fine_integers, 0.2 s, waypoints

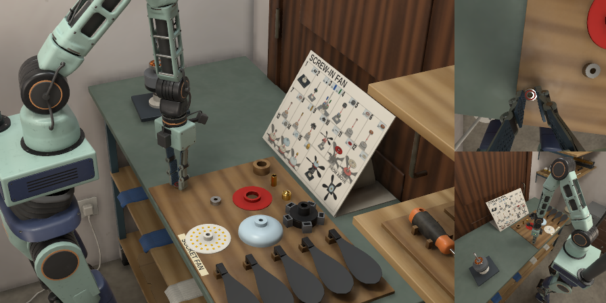R 339 -25 34, 0 0 -100, 30 -95 0, 23. Base. Camera -299 -1432 1122, 41 73 -54, 87 -49 -1
33867,-2482,3355,31020,4823,19,2306,0,0,0

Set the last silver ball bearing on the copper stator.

34198,-1455,5683,30962,5152,34,159,-12,19,0
